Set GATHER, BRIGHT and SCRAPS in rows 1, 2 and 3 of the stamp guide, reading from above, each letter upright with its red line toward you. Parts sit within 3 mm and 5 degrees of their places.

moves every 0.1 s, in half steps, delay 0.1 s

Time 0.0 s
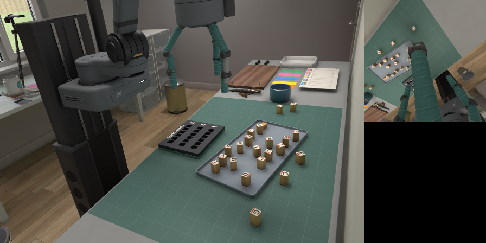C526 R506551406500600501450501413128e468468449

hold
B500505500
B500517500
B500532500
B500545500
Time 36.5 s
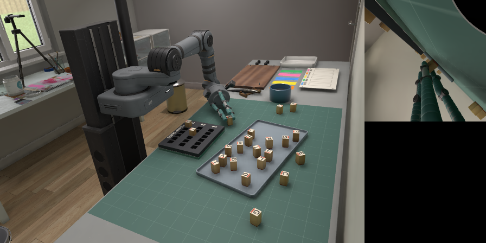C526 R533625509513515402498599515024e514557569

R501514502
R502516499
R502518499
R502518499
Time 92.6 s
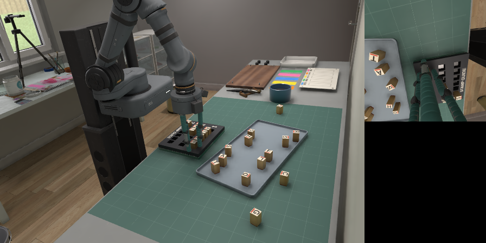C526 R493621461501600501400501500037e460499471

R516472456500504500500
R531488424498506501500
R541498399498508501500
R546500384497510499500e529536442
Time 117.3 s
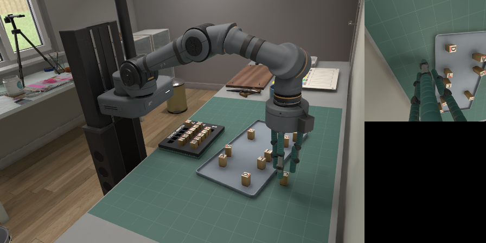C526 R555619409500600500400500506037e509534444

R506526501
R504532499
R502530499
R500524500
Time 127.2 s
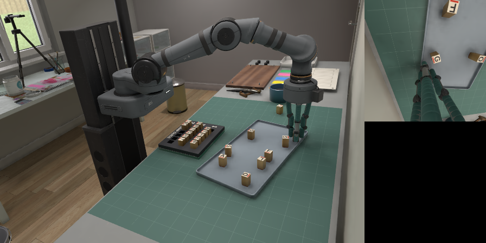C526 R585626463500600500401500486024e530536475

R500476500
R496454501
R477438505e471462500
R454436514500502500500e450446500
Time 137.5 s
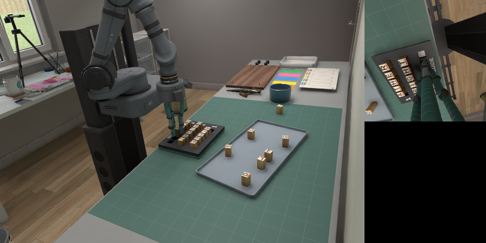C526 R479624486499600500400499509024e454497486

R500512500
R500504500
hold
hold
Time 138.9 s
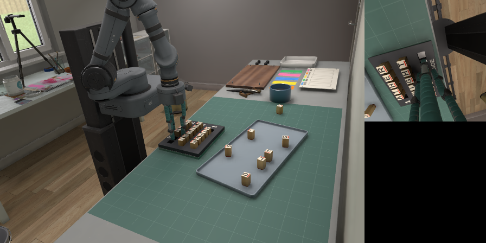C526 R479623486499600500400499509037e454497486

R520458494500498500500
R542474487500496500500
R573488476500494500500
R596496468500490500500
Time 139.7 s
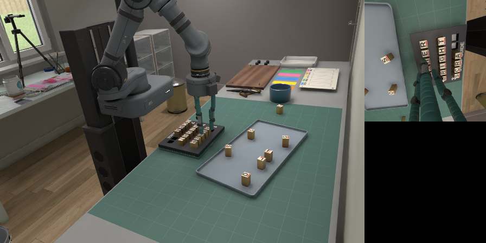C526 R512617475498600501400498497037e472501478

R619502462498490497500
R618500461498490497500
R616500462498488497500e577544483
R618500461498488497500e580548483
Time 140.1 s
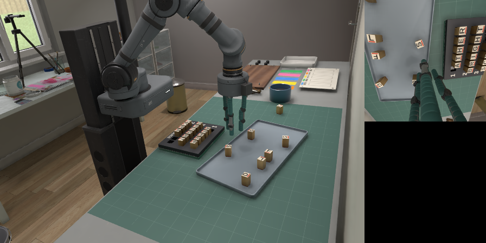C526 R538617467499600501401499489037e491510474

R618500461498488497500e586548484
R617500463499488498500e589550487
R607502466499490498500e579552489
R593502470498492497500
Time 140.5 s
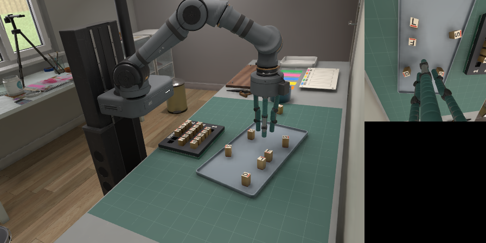C526 R562617459498600501402499480037e510521470

R567500478498494497500
R543500486498496497500
R522504493
R507508496499498498500
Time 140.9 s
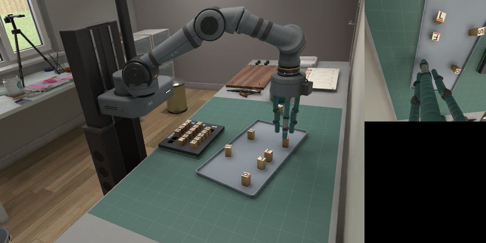C526 R573617455499600500403500477037e519527470

hold
R500502500
hold
hold
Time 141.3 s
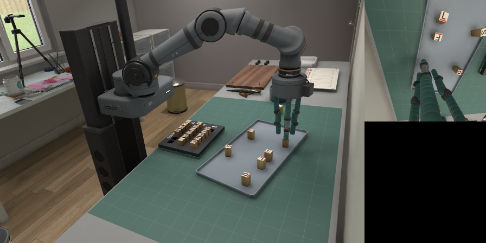C526 R573618455500600500403500476037e519527470

R503514501
R504526499
R503532501
R500530500
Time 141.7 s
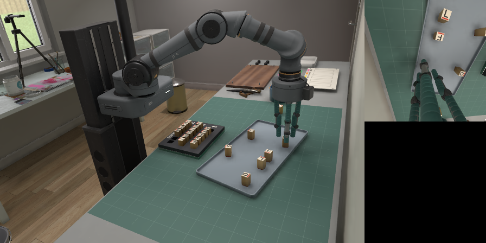C526 R573622455500600500403500477037e520530469

R500524500
R502516499499502498477
R500508500
R498502501500500500500
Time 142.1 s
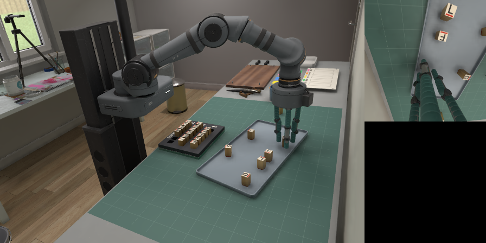C526 R573626455500600499403500477033e520531469

hold
hold
hold
hold
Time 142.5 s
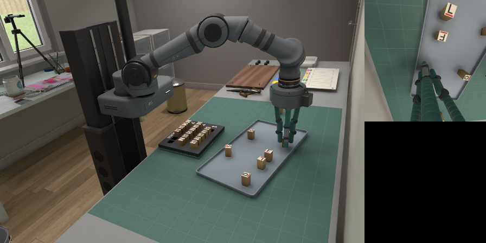C526 R573626455500600500403500477025e520531469

hold
R498496501500496500500
R487476506500482500500
R472454516500464500500
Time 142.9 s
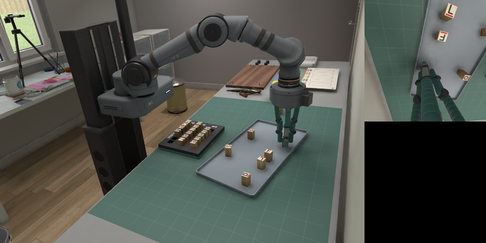C526 R572624456500600500404500471024e519529470

R455438530500440500500
R440436540501418502500
R429454545502404503500
R424478548501398504500
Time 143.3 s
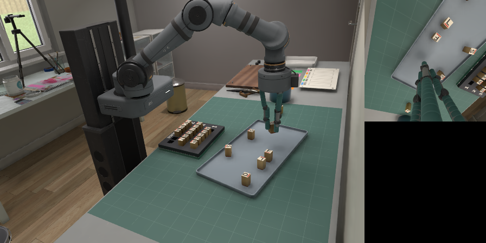C526 R560612464502600500435501424024e506516473

R424494548501398504500
R425498550502398503500e444472517
R425500550502396503500
R424500548501396502500
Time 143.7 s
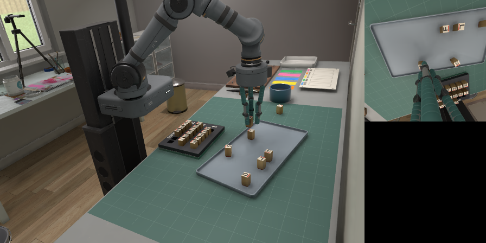C526 R546611473501600500497500400024e496509477

R425500550501398502500
R425500550501398502500
R424500548501398502500
R425500547501400502500
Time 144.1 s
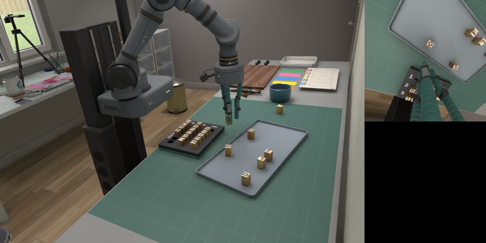C526 R528611485501600500574499433024e481501482

R435502543499408503500
R443506537499420503500
R458522528501442502500
R472538516501462502500
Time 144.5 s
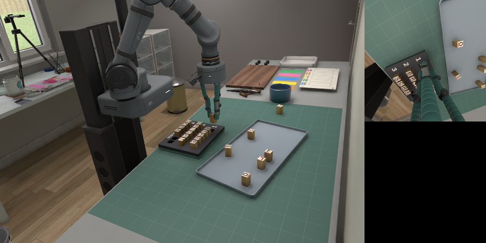C526 R515613493501600500599500486024e474498486

R487536509501480502500
R497524502
R500512500
hold
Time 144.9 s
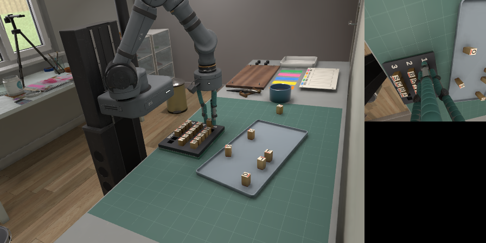C526 R514619494500600501600500495024e477500487

hold
hold
R502506499e496510501
R503512498e506514501
R501516497
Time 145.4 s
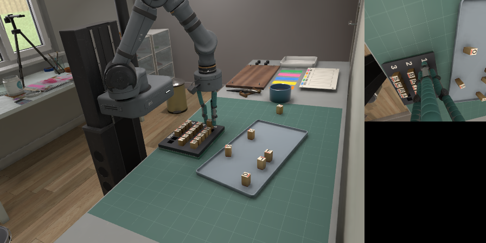C526 R514620494499600501600501495024e478501487

R502518499
R500520500
R498518501
R500512500
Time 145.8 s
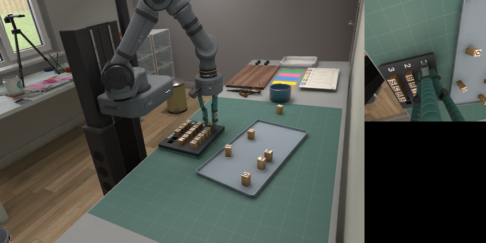C526 R514624494500600501600500495024e480503488

hold
hold
R500502500501500502513
hold
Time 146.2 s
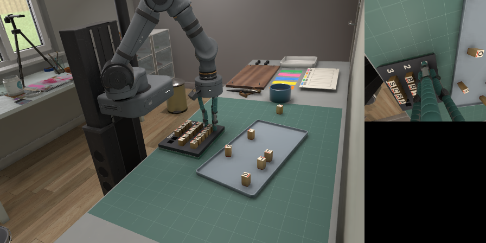C526 R514625494500600501600500495024e481503488

hold
hold
hold
hold
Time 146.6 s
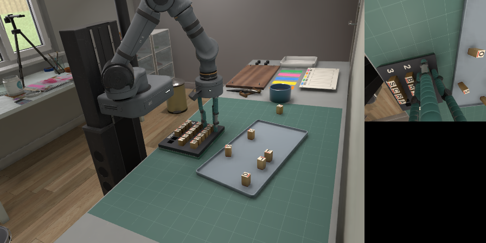C526 R514625494499600501600501495037e481504487

hold
hold
R500476500
R503456501500498500500
R517458508500490500500
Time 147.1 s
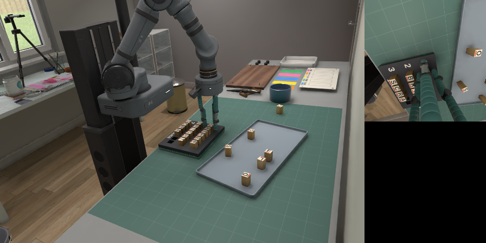C526 R514620494499600501600501495037e478501487

R538474518500482500500
R568488530500470500500
R590496539499460498500
R603500544499454498500
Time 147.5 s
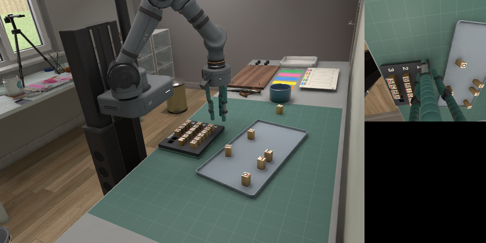C526 R527617499499600501599500517037e486502490

R607502549499452498500
R610502550499450498500
R610500550499450498500
R608500548499450498500
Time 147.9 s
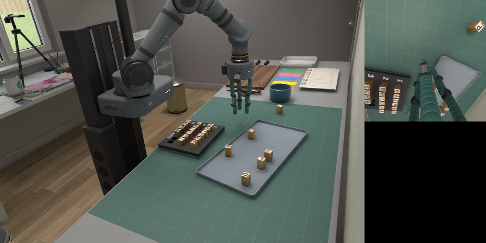C526 R551617510499600501586501552037e505510498

R608500548499450496500
R610500547499450496500
R607500547499452498500
R598500543499456498500
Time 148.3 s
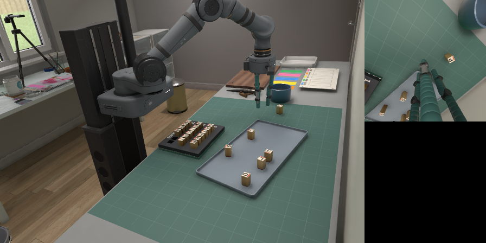C526 R575616520499600500561501579037e523520507

R585502538499462496500
R563502526499472496500e539540527
R542504516501482497500
R522510507501490497500
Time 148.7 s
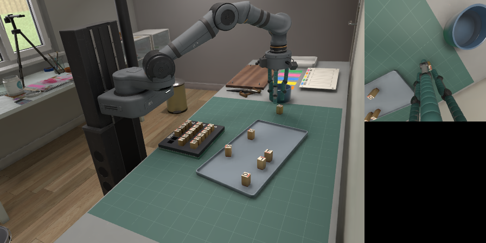C526 R589617527499600500542500591037e534529514

R507514503
hold
R499502498
hold
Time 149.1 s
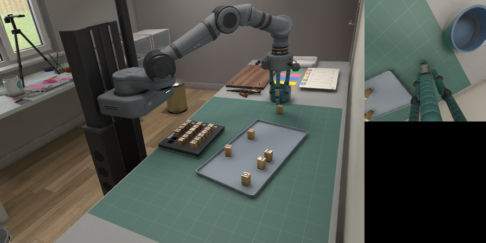C526 R590619527500600500540500592037e534530514

hold
R497512499
R494526499
R496532501
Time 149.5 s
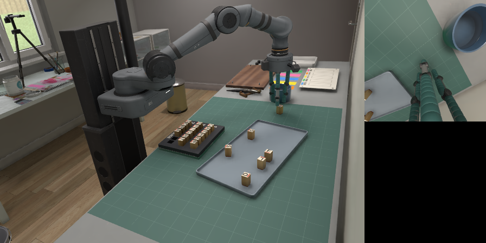C526 R589622527500600500540500591037e534531514

R498530501
R500524500
R499516498500500500477
R500508500
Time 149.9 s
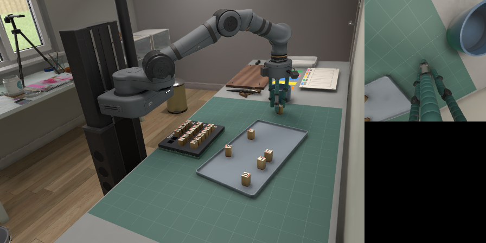C526 R589627527500600500540500591036e535533514

R500504500
hold
hold
R500500500
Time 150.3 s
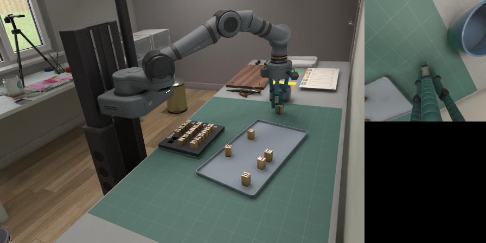C526 R589627527500600500540500591025e535533514

hold
hold
R497496499500502500500
R484476494500518500500
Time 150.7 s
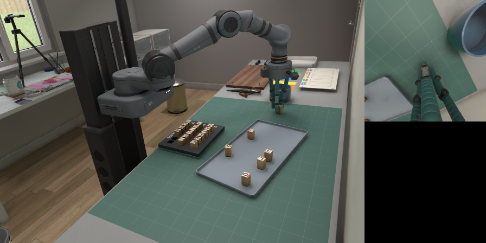C526 R589627527500600500541500591024e535533514

R467454486500536500500
R444438477500560500500
R424434469501582502500
R414448463501594502500
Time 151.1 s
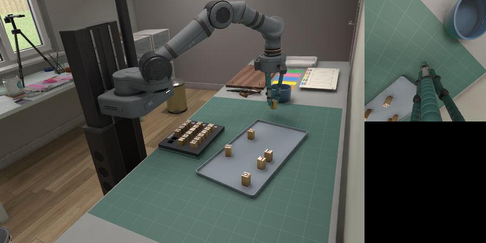C526 R578615522501600500575499566024e524520508

R408470462501600502500e427452462
R408488462502602503500e429466461
R407496461502602503500
R407500461501602502500
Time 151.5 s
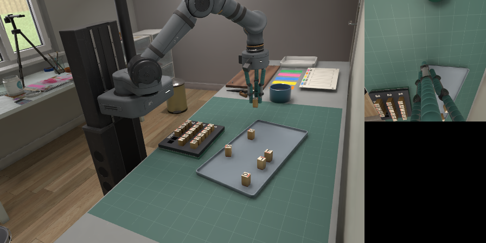C526 R558611514501600500600499496024e507511500

R406500463501602502500
R406500463501602502500
R408500462501602502500
R410500461501602502500
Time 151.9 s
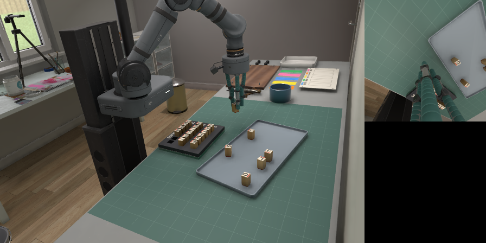C526 R537611506501600500569499428024e490504494

R408500462501602502500
R408500462501602502500
R408500462501602502500
R408500462503602501500e422486480
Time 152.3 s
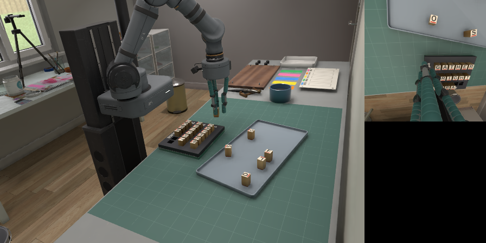C526 R517611498501600500500500400024e474498488

R408500462503602501500e420490483
R408498462501602502500
R410500461501600502500
R410500461501600502500
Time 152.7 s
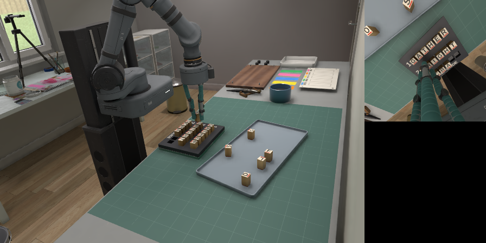C526 R497611490501600500431501428024e456495485

R411500463501600502500
R419500467501592502500
R431500471501578502500
R450500478501556502500
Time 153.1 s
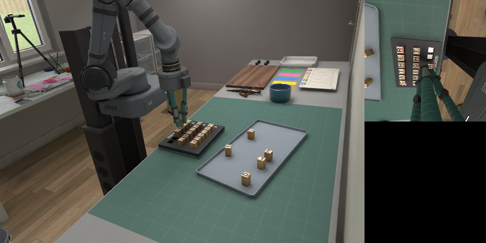C526 R480611483501600500401501488024e441492484

R467506486499538503500
R483524492498520501500
R496540498
R500536500
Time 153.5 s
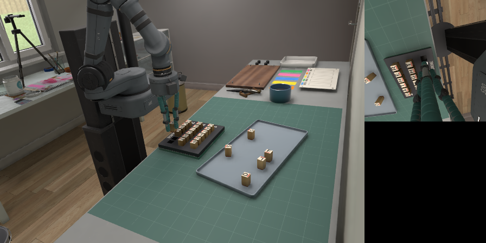C526 R475616481501600500400501506024e442494484

R501522502
R500510500
hold
hold
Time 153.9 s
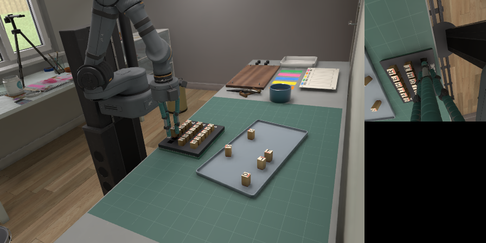C526 R475619481501600500400501506024e445495484

hold
R500506500501502502500
R500514500501504502500
R500516500501504502500
R501516502
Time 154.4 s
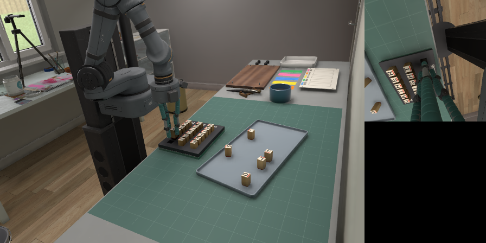C526 R475621481500600500400500508024e447496484

R501520502
R500520500
R500512500
R500504500
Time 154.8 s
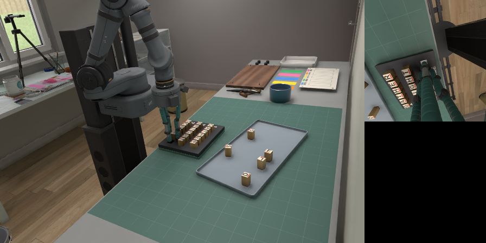C526 R475625481500600501400500508024e450498483

hold
hold
R500502500500500500513
hold
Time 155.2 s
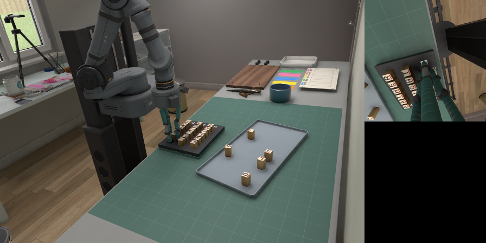C526 R475625481500600501400500508026e450498483

hold
hold
hold
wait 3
R500476500
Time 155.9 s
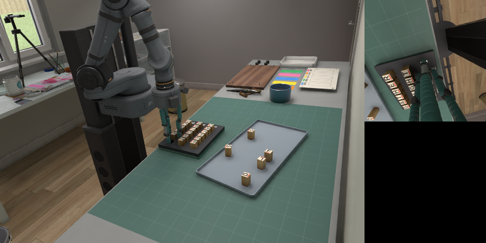C526 R475625481500600501400500508037e451498483

R503456498
R517458489500496500500
R535474477500492500500
R563488461500488500500
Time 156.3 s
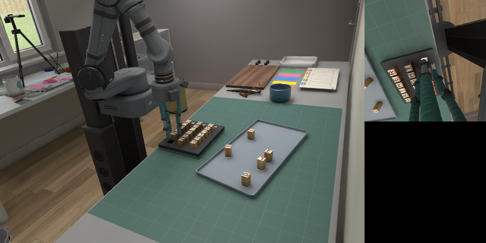C526 R477618479500600501400500506037e446495482

R583496448500486500500e551522471
R595500440498484501500
R597500436497482499500
R601502436499482498500
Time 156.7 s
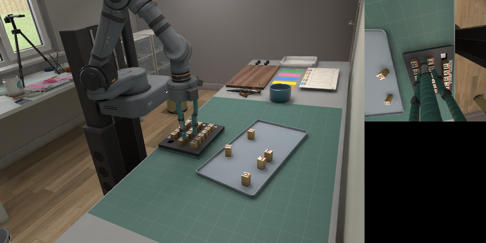C526 R495617468499600501400499495037e460500475

R599502435499482498500
R589500442496484498500
R576500452496486498500
R556500465497488499500
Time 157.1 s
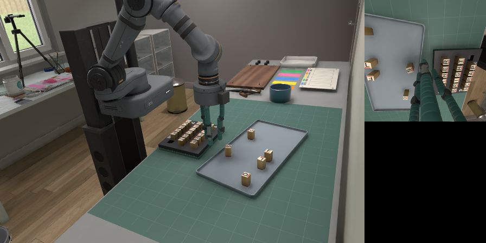C526 R515617454499600501402499482037e474506467

R537500476499492498500
R518504488
R505508497
R500506500
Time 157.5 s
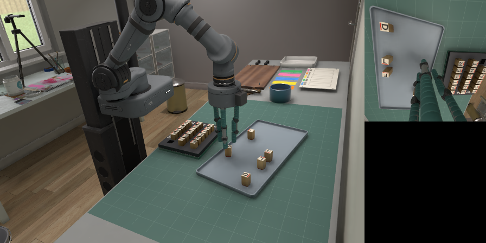C526 R522617450500600501403500478037e478508465

hold
hold
R502514499
R504526499
